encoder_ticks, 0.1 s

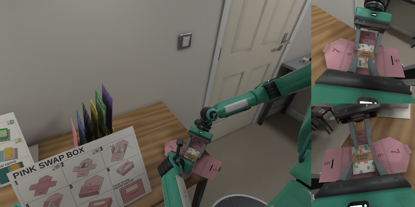R joints 32 22 -70 90 -107 48 -53, 444 82 21, -10 73 -68, 99 13 0, 63. L joints 13 47 -48 103 -91 43 -66, 445 143 40, 11 -78 -62, -99 -13 0, 30. Torso joints 780. Base. Camera 203 619 781, 52 -58 -62, -75 -67 -1
2411,2302,1252,3073,836,2596,1450,63,2200,2587,1497,3217,1010,2540,1300,30,780,0,0,2048

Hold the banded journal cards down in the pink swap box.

2413,2301,1250,3072,830,2599,1457,74,2200,2585,1497,3210,1012,2541,1294,30,780,0,0,2048
